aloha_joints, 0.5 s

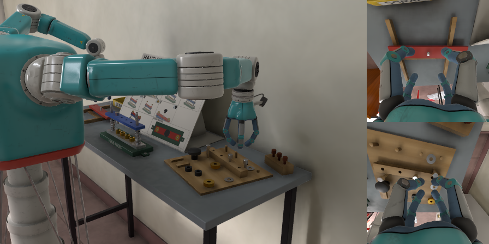R joints 73 76 -72 91 -85 82 -14, 491 -413 101, 0 1 -100, -72 -69 0, 24, tips 0 -19 123, 19 0 123, 0 19 123, -19 0 123. L joints 97 79 -107 108 -79 65 -8, 438 363 87, 0 0 -100, 63 -77 0, 70, tips 0 42 124, 42 0 123, 0 -42 123, -42 0 124. Torso joints 397. Base. Camera -266 -1102 506, 59 74 -32, 78 -62 -1
[1.692, 1.380, -1.863, 1.891, -1.375, 1.135, -0.139, 0.56, 0.000, 0.042, 0.124, 0.042, 0.000, 0.123, 0.000, -0.042, 0.123, -0.042, 0.000, 0.124, 1.269, 1.330, -1.253, 1.592, -1.480, 1.437, -0.236, 0.19, 0.000, -0.019, 0.123, 0.019, 0.000, 0.123, 0.000, 0.019, 0.123, -0.019, 0.000, 0.123, 0.397, 0.000, 0.000, 0.000]

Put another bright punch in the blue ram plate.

[1.692, 1.380, -1.863, 1.891, -1.375, 1.136, -0.139, 0.56, 0.000, 0.042, 0.124, 0.043, 0.000, 0.123, 0.000, -0.042, 0.123, -0.042, 0.000, 0.124, 1.242, 1.326, -1.258, 1.534, -1.489, 1.414, -0.298, 0.19, 0.000, -0.018, 0.123, 0.018, 0.000, 0.123, 0.000, 0.019, 0.123, -0.019, 0.000, 0.124, 0.397, 0.000, 0.000, 0.000]
